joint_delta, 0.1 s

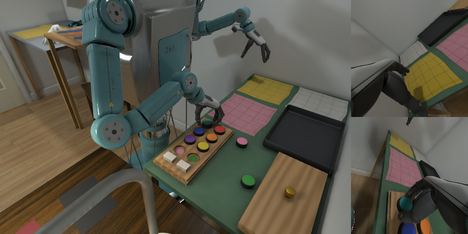R joints 29 34 -68 132 14 -73 32, 309 -33 41, 0 1 -100, 69 72 1, 51, tips 15 14 125, 21 80 125, 4 80 125. L joints -24 40 45 130 58 -78 0, 333 460 144, 0 0 -100, -100 0 0, 96, tips 15 12 123, 21 -106 124, 4 -106 125. Torso joints 291. Base. Camera 554 -647 552, -43 67 -60, 84 54 -1

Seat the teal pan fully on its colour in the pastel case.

R497500498493496508499501t500500500i500500500m500500500 L500500499499499501500500
